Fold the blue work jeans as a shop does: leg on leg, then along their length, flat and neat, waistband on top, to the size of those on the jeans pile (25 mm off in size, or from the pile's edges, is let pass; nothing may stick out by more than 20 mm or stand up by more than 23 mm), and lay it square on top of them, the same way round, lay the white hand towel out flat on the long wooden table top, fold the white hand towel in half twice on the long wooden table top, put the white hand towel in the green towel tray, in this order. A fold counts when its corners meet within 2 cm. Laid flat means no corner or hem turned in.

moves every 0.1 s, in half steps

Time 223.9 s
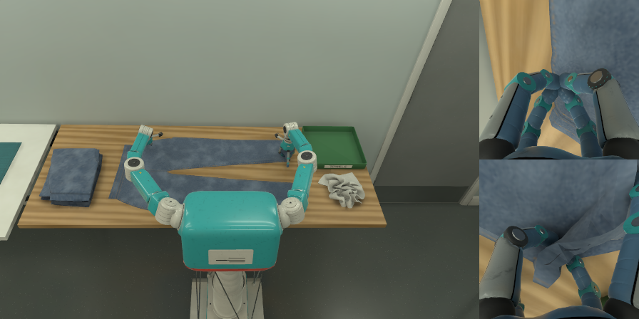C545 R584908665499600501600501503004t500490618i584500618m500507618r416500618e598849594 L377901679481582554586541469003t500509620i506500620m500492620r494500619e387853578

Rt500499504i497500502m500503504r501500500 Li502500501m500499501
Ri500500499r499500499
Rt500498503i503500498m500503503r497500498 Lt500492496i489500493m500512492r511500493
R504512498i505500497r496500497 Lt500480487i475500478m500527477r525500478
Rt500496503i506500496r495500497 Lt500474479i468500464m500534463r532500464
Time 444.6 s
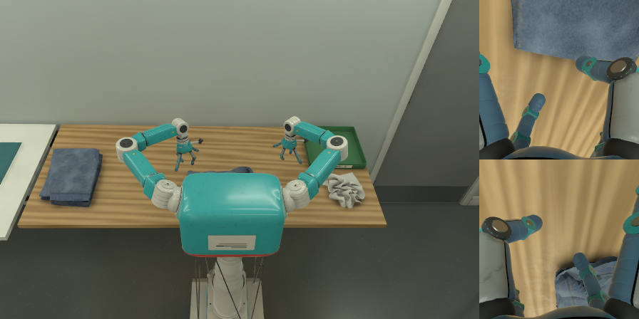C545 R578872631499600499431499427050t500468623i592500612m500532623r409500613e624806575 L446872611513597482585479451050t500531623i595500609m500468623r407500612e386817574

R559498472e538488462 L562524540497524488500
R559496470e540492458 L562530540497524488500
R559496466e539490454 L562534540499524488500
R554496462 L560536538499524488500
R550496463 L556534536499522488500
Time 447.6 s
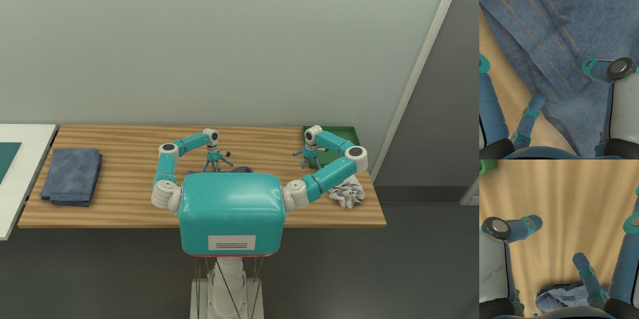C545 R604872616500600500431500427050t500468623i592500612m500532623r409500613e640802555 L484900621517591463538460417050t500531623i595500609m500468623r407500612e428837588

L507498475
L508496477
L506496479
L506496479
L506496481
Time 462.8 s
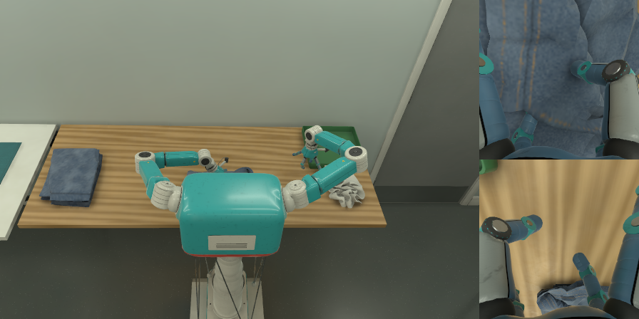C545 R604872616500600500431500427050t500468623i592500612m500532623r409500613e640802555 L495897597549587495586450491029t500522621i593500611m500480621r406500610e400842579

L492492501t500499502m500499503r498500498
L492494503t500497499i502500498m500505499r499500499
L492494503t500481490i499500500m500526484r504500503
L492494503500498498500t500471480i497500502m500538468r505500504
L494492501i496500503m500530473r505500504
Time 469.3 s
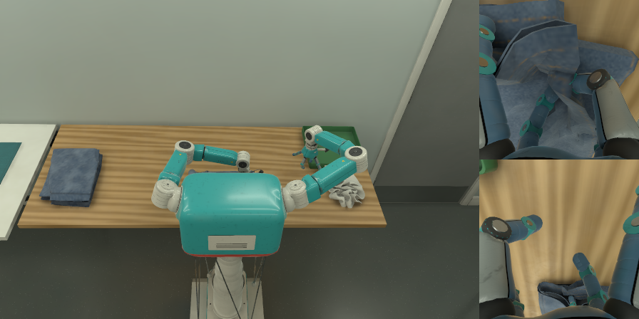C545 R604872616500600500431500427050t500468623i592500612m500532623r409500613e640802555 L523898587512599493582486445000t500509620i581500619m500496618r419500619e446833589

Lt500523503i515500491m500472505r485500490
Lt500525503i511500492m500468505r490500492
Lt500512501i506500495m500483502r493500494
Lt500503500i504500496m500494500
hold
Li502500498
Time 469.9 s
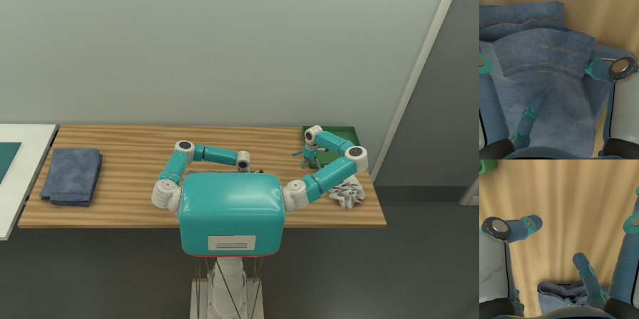C545 R604872616500600500431500427050t500468623i592500612m500532623r409500613e640802555 L524898587512599493582486445051t500533623i593500611m500468623r404500608e446833589

Lt500499500i502500498
Li502500498
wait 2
L500498498498498498500i502500498
L500496500
L500496502498496496500i502500498
L500494504497492492500i504500496
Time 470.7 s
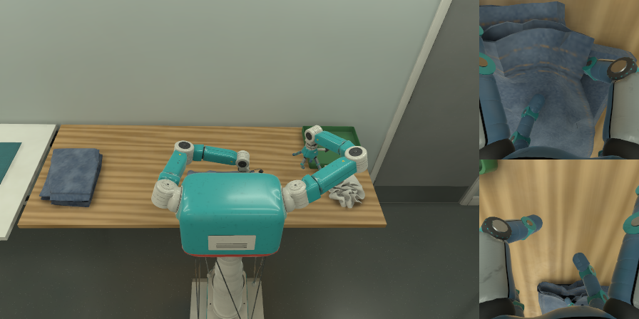C545 R604872616500600500431500427050t500468623i592500612m500532623r409500613e640802555 L524897587513599491583484446051t500532623i592500613m500468623r403500608e445833589

L498494504495490490500
L498492504493490491500
L502492502493490489500
L504492502495490488500
L502492502495490488500
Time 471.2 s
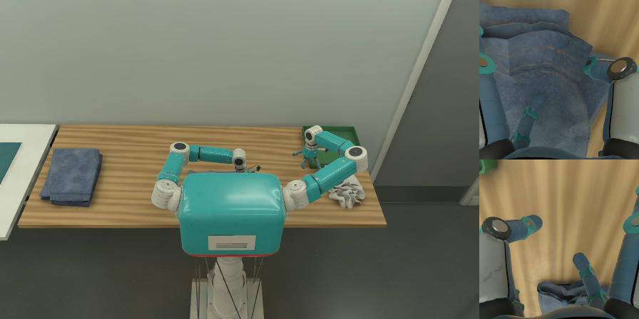C545 R604872616500600500431500427050t500468623i592500612m500532623r409500613e640802555 L524896588524596488585473455050t500532623i592500612m500468623r403500608e440835589

L504492500495490488500
L512490499495488488500
L520488500495488488500
L526488499495488488500
L532490499495488490500
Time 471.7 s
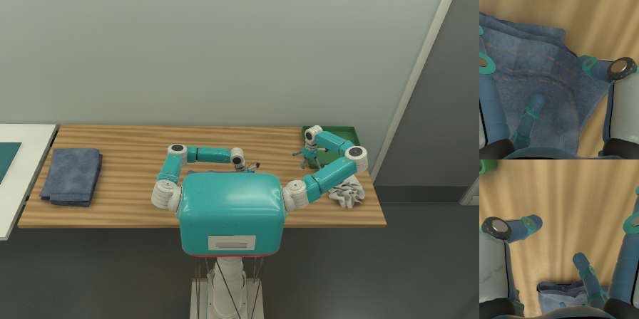C545 R604872616500600500431500427050t500468623i592500612m500532623r409500613e640802555 L528894589535593486586462466050t500532623i592500612m500468623r403500608e438838588

L538492498497490492500
L540496496499494494500
L544496493500498496500
L547496489
L547496489
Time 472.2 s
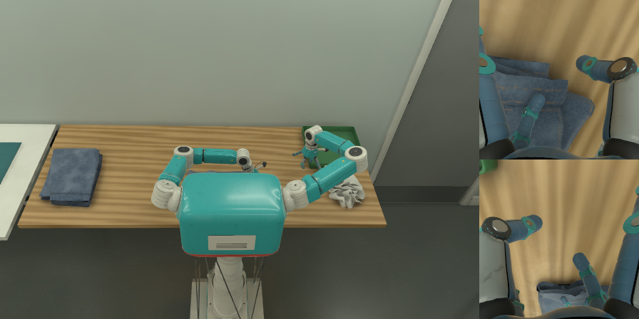C545 R604872616500600500431500427050t500468623i592500612m500532623r409500613e640802555 L540893587540591486586458471050t500532623i592500612m500468623r403500608e447839587

L543498489
L535496492
L528494495
L520494496
L512496497
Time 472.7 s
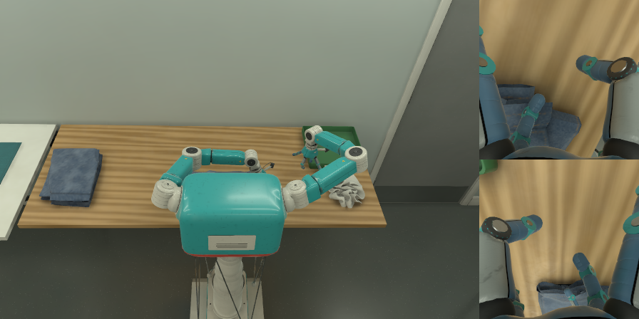C545 R604872616500600500431500427050t500468623i592500612m500532623r409500613e640802555 L549893586540591486586458471050t500532623i592500612m500468623r403500608e456839585

L506496497
hold
hold
hold
R500498498500496502500t500492500m500508500 L500490500500498500500t500509500m500491500
R500498498500490502500t500490500m500510500 L500482500t500510500
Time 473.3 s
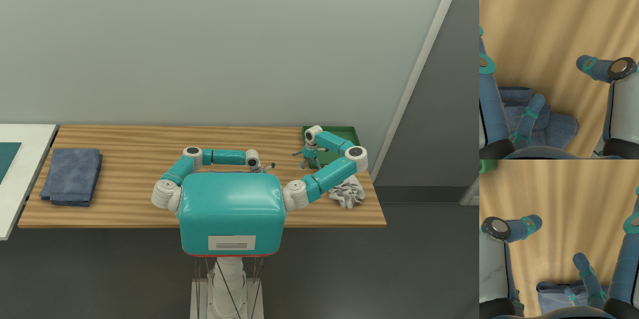C545 R604872616499600500432500426053t500467623i592500612m500533623r409500613e640802555 L549892586540591486586458472054t500534623i592500612m500466623r403500608e457838585

R500498496500484504500 L498472500502498502500
R497498494501478506500 L496462498502496504500
R497500494501472508500i502500498 L492452501502496504500
R497502494503468508500 L488450501502496504500
R495502494503464508500i504500496 L484458502502494504500
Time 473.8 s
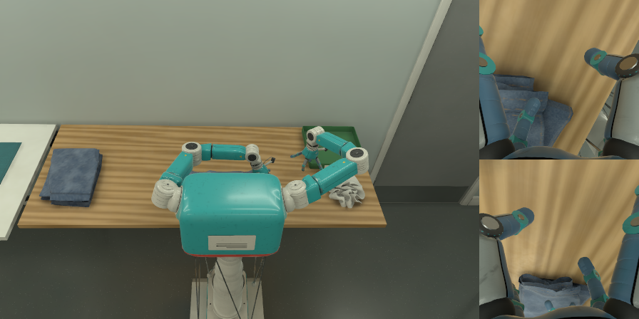C545 R603873615494600500450497413069t500459623i592500613m500541623r409500613e641803553 L548882586538592489588460474069t500542623i592500612m500459623r403500608e455832587

R493502493503464508500 L482466502503494506500
R493502493503464508500 L476476502502494504500
R493502493505464508500 L468482503502494502500
R491502493507462507500 L456484503500494502500
R491502493509462509500 L446486504500494504500
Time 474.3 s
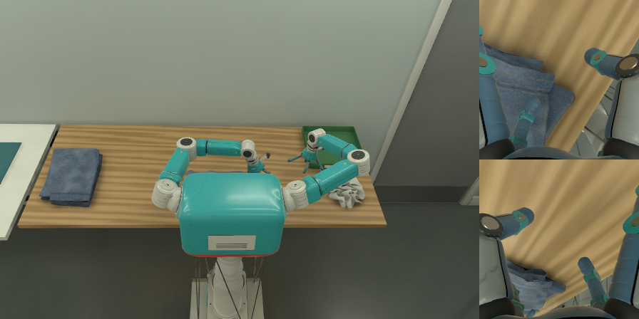C545 R601874614487599501483499401069t500459623i592500612m500541623r409500613e642804551 L540876588536593493591464478069t500542623i592500612m500459623r403500608e449827589

R489502493509464509500 L440486504500494504500
R487502491507464507500 L432488505500494502500
R485502492507464507500 L424488504500494502500
R485504492507464507500 L420490504500494502500
R487504491507464507500 L418490505500494504500
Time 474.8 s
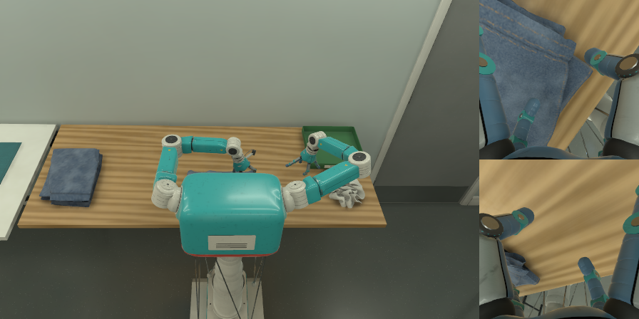C545 R597875612480598502517506402069t500459623i592500612m500541623r409500613e643805549 L521873590534594496592466483069t500542623i592500612m500459623r403500608e431825590

R485504492507464507500 L416490505500494504500
R485502492507464507500e500498500 L414492503
R485504492507462509500 L414494503498496502500
R485504492509462509500 L416494503498494504500
R487506491507464507500 L420496502500494504500
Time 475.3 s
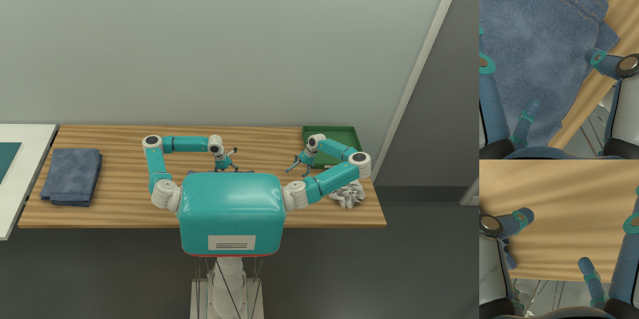C545 R593877610472596501549515414069t500459623i592500612m500541623r409500613e643806549 L498872591532595497594468488069t500542623i592500612m500459623r403500608e409824586

R487504493509466507500 L424496500500494502500
R485504493511466507500 L428498500500494502500
R487504491511468507500 L430498501500494502500
R489504491511468509500 L432500501500496504500
R489504493513470509500 L430502501498496504500
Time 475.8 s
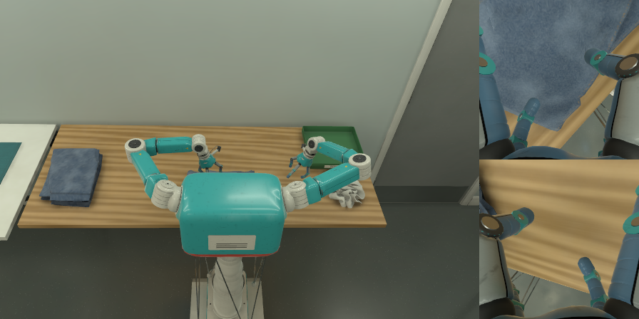C545 R590879609466594500572526435069t500459623i592500612m500541623r409500613e644808549 L478872592530595499595470493069t500542623i592500612m500459623r403500608e391822578

R487506493513470509500 L432504499498496502500
R487506493513470509500 L432506499500496502500
R487506493513470509500 L432508499500496502500
R487504493513470509500 L432508499498496502500
R487506493513470509500 L432510499498494502500
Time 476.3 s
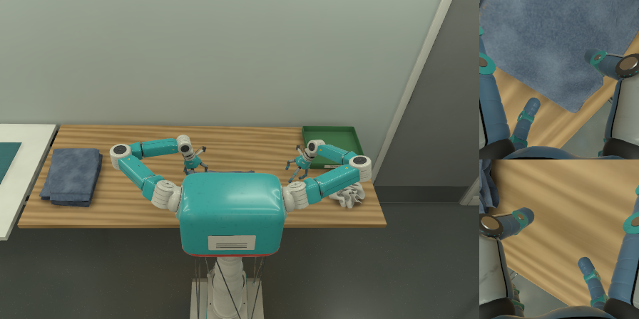C545 R586881607459591501584538462069t500459623i592500612m500541623r409500613e645810548 L459874592528596500596472497069t500542623i592500612m500459623r403500608e377821566

R487506493513472507500 L432512499500494502500
R489506491513472507500 L432512499500496502500
R489506493513472509500 L434512499500496502500
R489506495513472509500 L439514498500496502500
R491506495511476507500 L447512497500496502500
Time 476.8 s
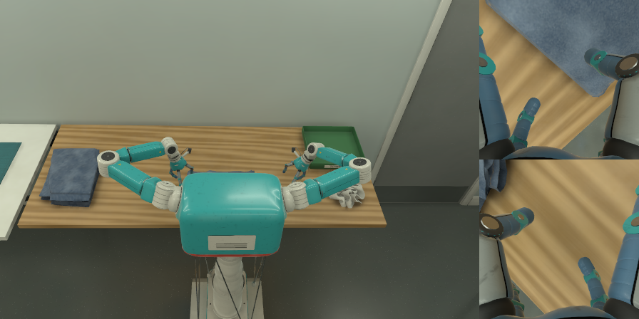C545 R583883606452588500588547490069t500459623i592500612m500541623r409500613e645812548 L442879593527596501596473501069t500542623i592500612m500459623r403500608e367819553

R494502497507482505500 L458510498
R496500496504488504500 L470506499500498502500
R496500498504492502500 L482502500
L492500499
hold
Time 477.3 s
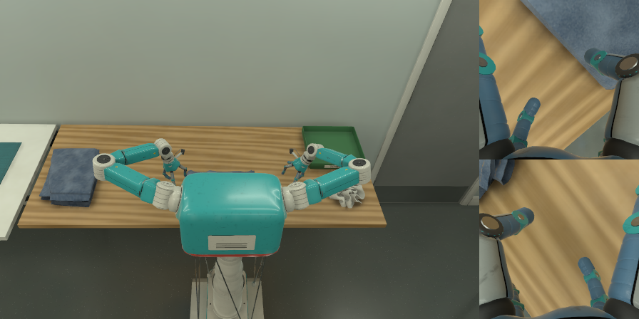C545 R581884605450587498587550502069t500459623i592500612m500541623r409500613e645814548 L434881593526597501597474503069t500542623i592500612m500459623r403500608e365818548

hold
hold
L503500494t500499500m500501500
R500498498 L507504487500500502500t500491499i503500497m500513498r503500502
L514510476502500504500t500497500i504500496m500503500r500500501e502500504
Re498494502 L519516468503500506500t500493500m500507500e503498506
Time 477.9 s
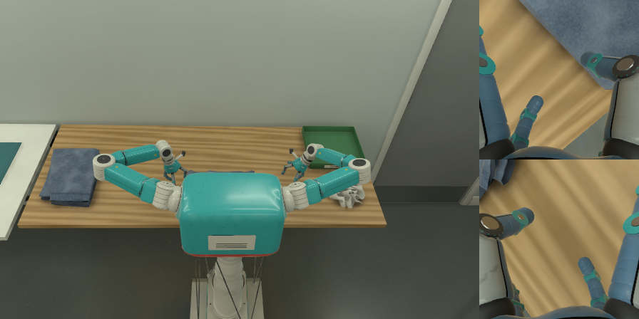C545 R581884605450587498587550502069t500459623i592500612m500541623r409500613e645814548 L436882590524597502597475503057t500536623i592500612m500466622r405500609e365818548

Re498492502 L520522462505500508500m500503501e503508506
L521526456505498508500t500492500m500508501
L523532453505498508500t500497500m500504500
L521532456505500508500t500486496i502500498m500520493r503500502
L518534456505500510500t500496500i504500496m500505500r499500500
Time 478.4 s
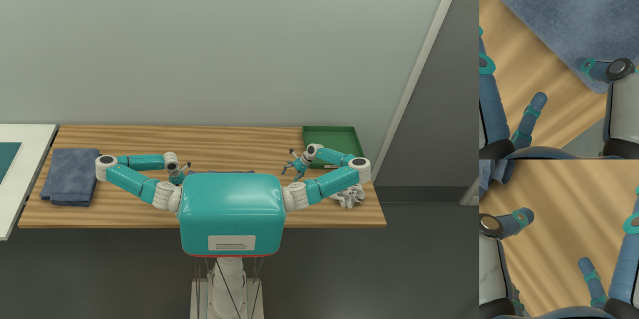C545 R581884605450587498587550502069t500459623i592500612m500541623r409500613e645813549 L441890579518598506598482502039t500528622i592500612m500474622r405500609e366823550

L516534458505500508500t500497501
L515528466505502506500t500494499i504500497m500508498r500500501e505582489
L508520477502502502500t500481491i501500499m500526486r505500504e506632457
L508516481502504500500t500501501i503500497m500497501r501500500e523670435
L504516481500500500500i503500497r498500498e551692414
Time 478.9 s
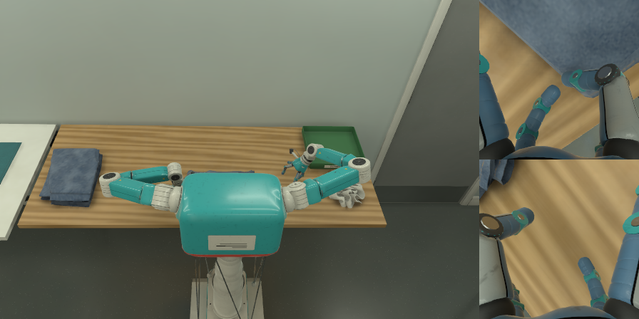C545 R581884605450587498587550502069t500459623i592500612m500541623r409500613e645813549 L445897571514599509599486500007t500513618i593500611m500492616r408500613e369850544

L498520478498496502500r497500497e586696395
L496524476498496502500r497500497e617678387
L498522478r497500497e602618415
L500516484498498502500r494500495e556554454
L501508494500500502500e518516484
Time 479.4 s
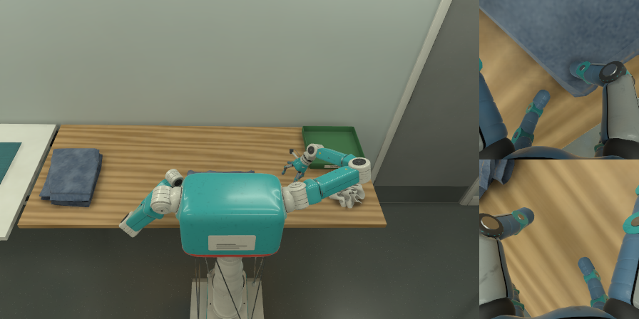C545 R581884605450587498587550502069t500459623i592500612m500541623r409500613e645813549 L444903567514599508599486502034t500524623i596500608m500476623r407500612e390886521

Lr497500497
Lr498500498
hold
Lr498500498
L502500498r497500497
L502502498
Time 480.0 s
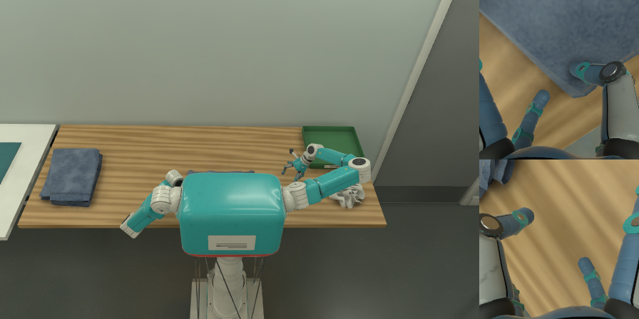C545 R581884605450587498587550502069t500459623i592500612m500541623r409500613e645813549 L444903566513599509599487502034t500524623i596500608m500476623r406500610e391887520

L502502500
L500504500t500501499
L500504500
L500504498
L502504500
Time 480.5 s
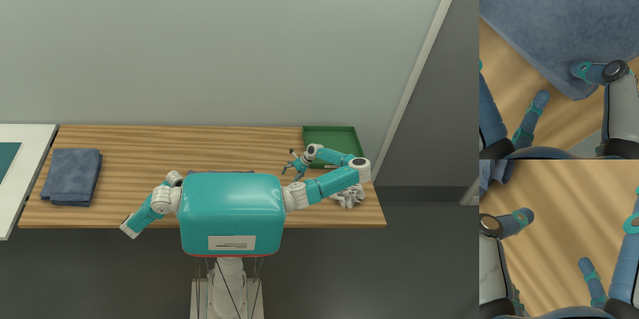C545 R581884605450587498587550502069t500459623i592500612m500541623r409500613e645813549 L444905567513599509599487502035t500525622i596500608m500476623r406500610e390887519

L502504500
L500502500t500500501
L500502498t500500501
L500502500
L500502500t500500501
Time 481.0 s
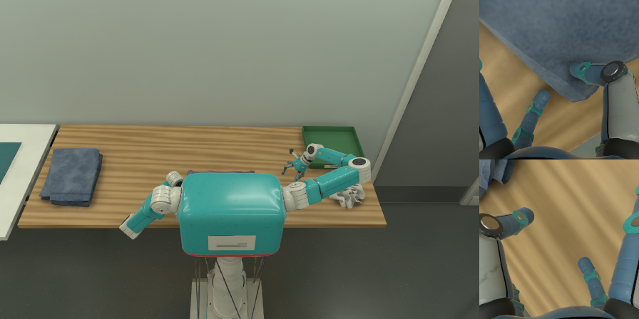C545 R581884605450587498587550502069t500459623i592500612m500541623r409500613e645813549 L445906567514599509599486502034t500524623i596500608m500476623r406500610e390887519

L500502500
hold
hold
Lt500500501m500501500r498500498
L500504498t500494498i498500502m500508497r499500499
